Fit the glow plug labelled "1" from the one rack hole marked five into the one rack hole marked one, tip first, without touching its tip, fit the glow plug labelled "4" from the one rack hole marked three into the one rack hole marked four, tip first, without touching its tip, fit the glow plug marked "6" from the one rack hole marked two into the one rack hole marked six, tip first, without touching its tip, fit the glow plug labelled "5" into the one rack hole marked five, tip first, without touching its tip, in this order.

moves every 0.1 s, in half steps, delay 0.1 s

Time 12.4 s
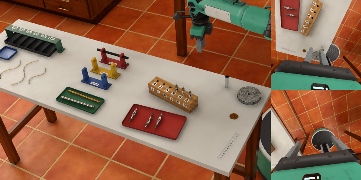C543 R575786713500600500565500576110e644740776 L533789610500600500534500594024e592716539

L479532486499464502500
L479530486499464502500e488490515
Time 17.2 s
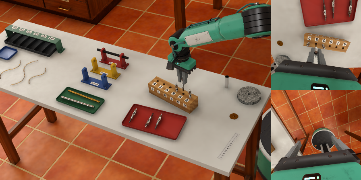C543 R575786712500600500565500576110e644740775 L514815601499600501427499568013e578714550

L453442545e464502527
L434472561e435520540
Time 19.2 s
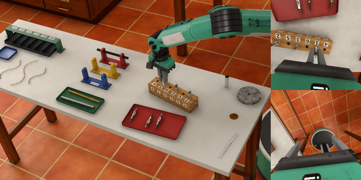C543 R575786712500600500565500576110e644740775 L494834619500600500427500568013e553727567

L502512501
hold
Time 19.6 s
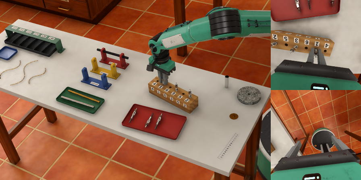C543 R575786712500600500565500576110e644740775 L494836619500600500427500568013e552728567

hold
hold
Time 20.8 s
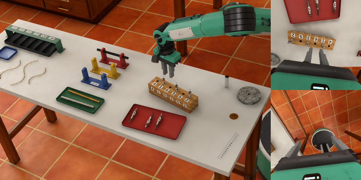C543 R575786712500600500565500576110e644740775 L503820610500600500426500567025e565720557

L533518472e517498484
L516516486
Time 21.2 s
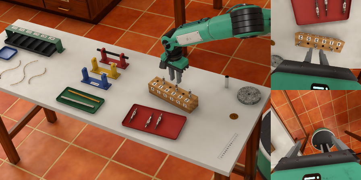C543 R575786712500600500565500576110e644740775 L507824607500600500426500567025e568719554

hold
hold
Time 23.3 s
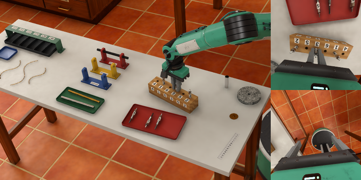C543 R575786712500600500565500576110e644740775 L507833606499600500427499568013e565723554

L504432499e523470500
L502418501e527468499
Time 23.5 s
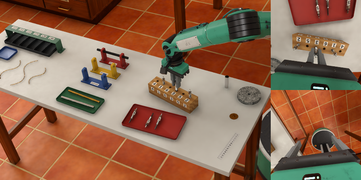C543 R575786712500600500565500576110e644740775 L508827606499600500427499568013e568719554

L497408505e525470500
L477420525e498484514
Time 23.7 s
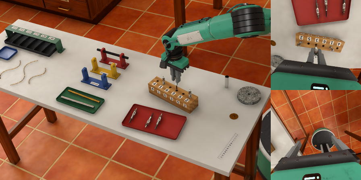C543 R575786712500600500565500576110e644740775 L507818606499600500427499568013e571716554

L453444545e466500534
L436474561501500498500e442512555
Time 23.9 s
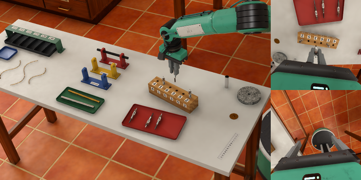C543 R575786712500600500565500576110e644739775 L504810610499600500427499568013e568715557

L428496568e433518565
L438526560e435524563
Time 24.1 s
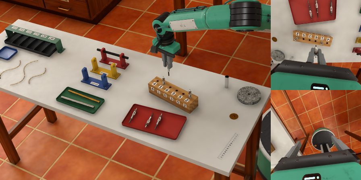C543 R575787712500600500565500576110e643740775 L496808617500600500427500568013e561717564

L457548544e444528553
L479552523e462526533
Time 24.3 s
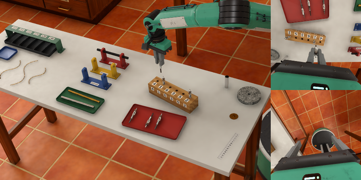C543 R575787713500600500565500576110e643739775 L490812623501600500427501568013e555719570

L494542509e479520517
L502522501
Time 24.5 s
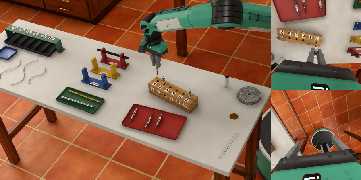C543 R575786712500600500565500576110e644739775 L488818625500600500427500568013e553721572

L504506499
hold
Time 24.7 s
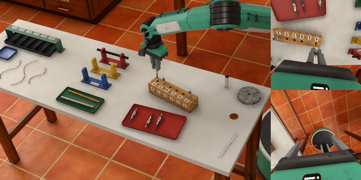C543 R575786712500600500565500576110e644740775 L488820625500600500427500568013e553722572

hold
L502512499
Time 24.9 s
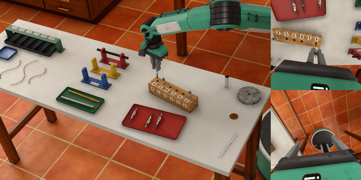C543 R575786712500600500565500576110e644740775 L488820625500600500427500568013e553722572

L501528498
L501540498
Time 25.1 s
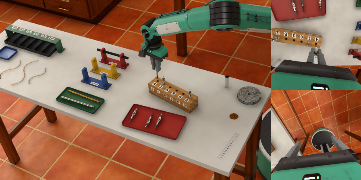C543 R575786712500600500565500576110e644740775 L488823625500600500427500568013e552723572

L502542501499500502500
L504540501
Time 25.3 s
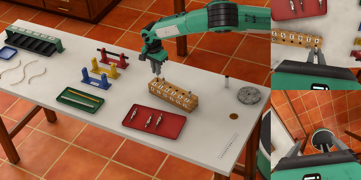C543 R575786712500600500565500576110e644740775 L487828625500600500427500568013e550725573

L504538501
L502532501
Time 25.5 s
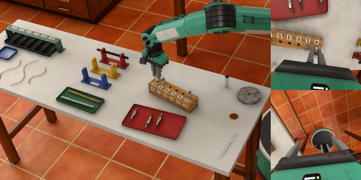C543 R575786712500600500565500576110e644740775 L488832625500600500427500568013e549727574

L502524501
L502512499
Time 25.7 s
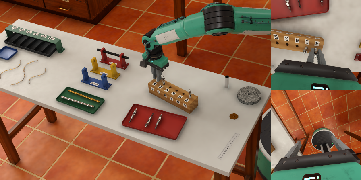C543 R575786712500600500565500576110e644740775 L487835625500600500427500568013e548728574

hold
hold
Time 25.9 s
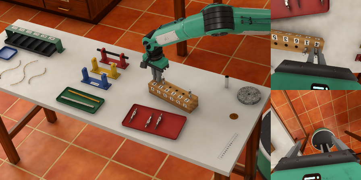C543 R575786712500600500565500576110e644740775 L488836625499600500427499568013e548729574

hold
L502500501498500499512
hold
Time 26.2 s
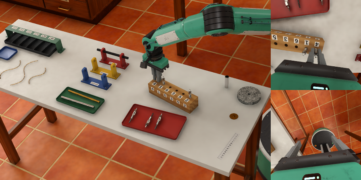C543 R575786712500600500565500576110e644740775 L487836625499600500427500568013e548729575

hold
L504496499
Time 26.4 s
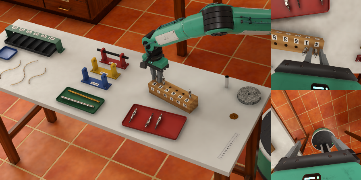C543 R575787712500600500565500576110e644740775 L487836625500600499427500568025e547729575

L504486499
L504470499e506488502
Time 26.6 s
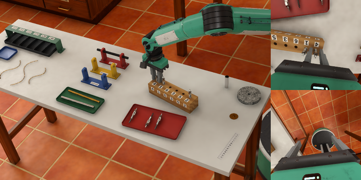C543 R575786712500600500565500576110e644740775 L488836625500600499427500568025e548728575

L504448499e514478495
L507426498e520472489
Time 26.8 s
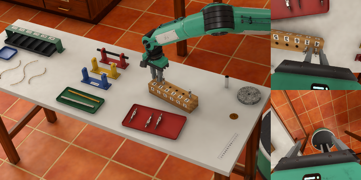C543 R575786712500600500565500576110e644740775 L488832624500600499427500568025e549726574

L521428485e530474473
L545450463e542478451
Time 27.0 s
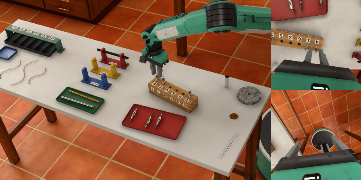C543 R575786712500600500565500576110e644739775 L488824624499600500427500568025e553722571

L566476441e552484437
L575490431500500500500e557484437
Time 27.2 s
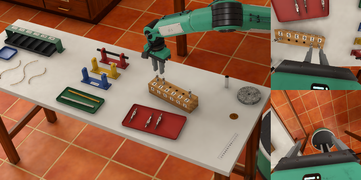C543 R575786712500600500565500576110e644739775 L494820619499600500427500568025e559720564

L577500430e561482442
L578500432501500498500e563478453
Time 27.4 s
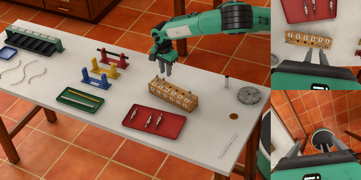C543 R575786712500600500565500576110e644740775 L501820611499600500427499568025e566718557

L578502432e562474461
L574504433500500500500e562470469
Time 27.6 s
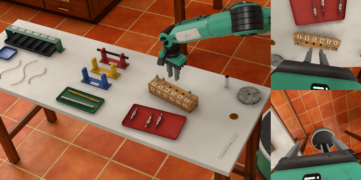C543 R575786712500600500565500576110e644740776 L509820604499600501427499568025e574715552

L563510444
L541518463
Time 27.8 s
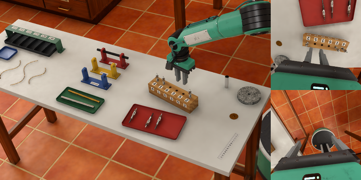C543 R575786712500600500565500576110e644740776 L517821598499600501427498568025e580712550

L520518480
L508510494
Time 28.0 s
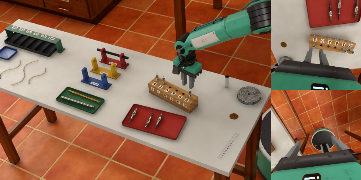C543 R575786712500600500565500576110e644740775 L520823594499600501427498568025e581712549

hold
L504496501
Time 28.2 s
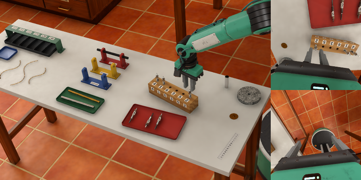C543 R575787712500600500565500576110e643740775 L520824594499600501427499568025e581712549

hold
hold
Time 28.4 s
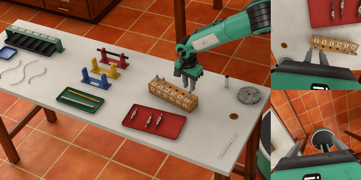C543 R575786712500600500565500576110e644740775 L521824594499600501427499568025e581712549

L502512501
L504526501
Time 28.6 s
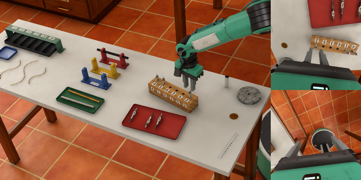C543 R575786712500600500565500576110e644740775 L521824594499600501427499568025e580712549

L504538501
L502540501498500499500
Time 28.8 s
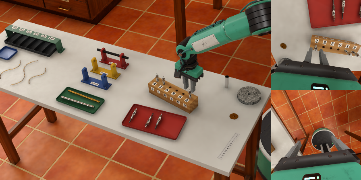C543 R575786712500600500565500576110e644740775 L521828594499600501427499568025e578714549

L502536501
L502526499
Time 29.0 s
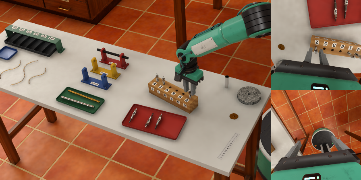C543 R575786712500600500565500576110e644740775 L521833594500600500427500568025e575717550

L504514499
hold
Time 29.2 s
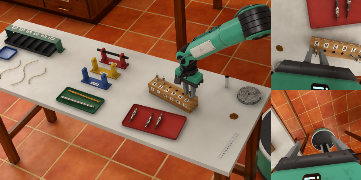C543 R575786712500600500565500576110e644740775 L521835594500600500427500568025e574718550

hold
L502496501500500500476
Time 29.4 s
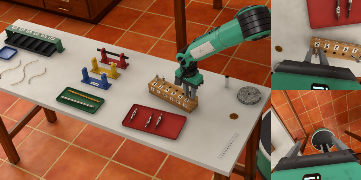C543 R575786712500600500565500576110e644740775 L521836594500600500427500568025e574718550

hold
hold
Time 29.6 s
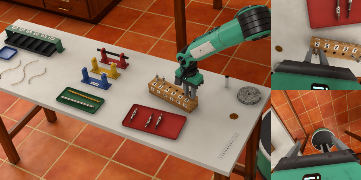C543 R575786712500600500565500576110e644740775 L521835594500600500427500568013e574718550

hold
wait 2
L504480501
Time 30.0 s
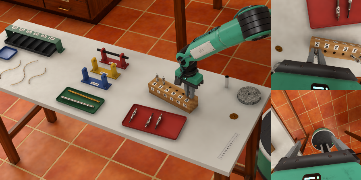C543 R575786712500600500565500576110e644740775 L521835594500600500427500568013e574718550

L504460501
L502444499
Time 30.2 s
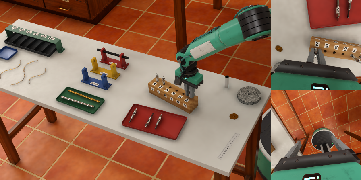C543 R575786712500600500565500576110e644740775 L521833594500600500427500568013e576716549

L502438501
L494430509e522476504
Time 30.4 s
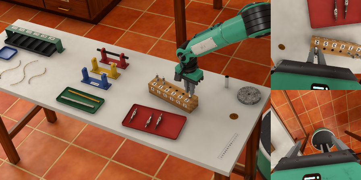C543 R575786712500600500565500576110e644740775 L521827594500600500427500568013e580713549

L480430520502500501500e508484508
L458454540e473506515
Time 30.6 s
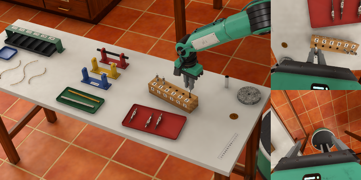C543 R575786712500600500565500576110e644740775 L519819595500600500427500568013e581711550

L436482559e437528526
L428502568e422538535
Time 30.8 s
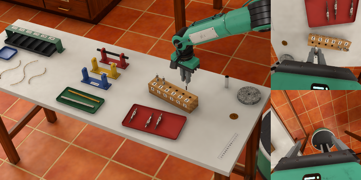C543 R575786712500600500565500576110e644740775 L514815600500600500427499568013e575713553

L433506563e430536537
L457512544
